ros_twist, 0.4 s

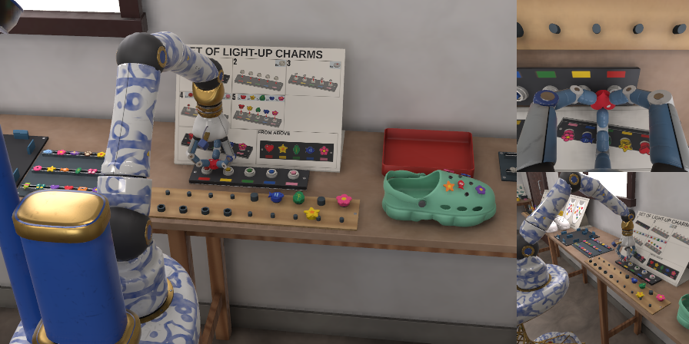R 563 -60 32, -1 1 -100, 50 87 0, 22, tips 0 -19 132, 16 9 132, -17 9 132. Base. Camera -1129 -495 1236, 80 15 -58, 16 -99 -4

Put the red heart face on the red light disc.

twist: {linear: {x: 0.006, y: 0.040, z: 0.054}, angular: {x: 0.00, y: 0.00, z: 0.00}}
gripper: {position: 0.007}
thumb: {thumb_x: 0.000, thumb_y: 0.000, thumb_z: 0.000}
index: {index_x: 0.000, index_y: 0.000, index_z: 0.000}
middle: {middle_x: 0.000, middle_y: 0.000, middle_z: 0.000}
cmd_vel: {linear: {x: 0.000, y: 0.000}, angular: {z: 0.000}}
